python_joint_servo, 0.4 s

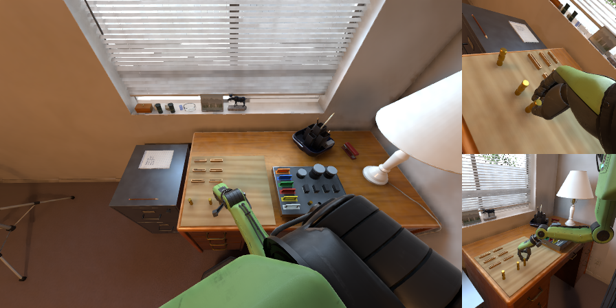R joints -9 -2 97 -51 -3, 429 -141 61, 0 0 -100, 100 4 0, 8, tips 15 34 124, 25 57 126, 7 57 125, -10 40 64. Torso joints 854. Base. Head -28 52. Camera 117 -35 842, 54 -29 -79, -47 -88 0
arm.servo_j([-0.162, -0.030, 1.692, -0.890, -0.050])
arm.gripper.move(0.008)
arm.move_thumb(0.015, 0.034, 0.124)
arm.move_index(0.025, 0.057, 0.126)
arm.move_middle(0.007, 0.057, 0.125)
arm.move_ring(-0.010, 0.040, 0.064)
torso.move(0.854)
base.move(0.000, 0.000, 0.000)
head.move(-0.488, 0.907)

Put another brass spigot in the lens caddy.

arm.servo_j([-0.253, 0.056, 1.878, -0.950, 0.111])
arm.gripper.move(0.000)
arm.move_thumb(0.016, 0.047, 0.120)
arm.move_index(0.022, 0.048, 0.123)
arm.move_middle(0.005, 0.051, 0.123)
arm.move_ring(-0.010, 0.040, 0.060)
head.move(-0.485, 0.907)
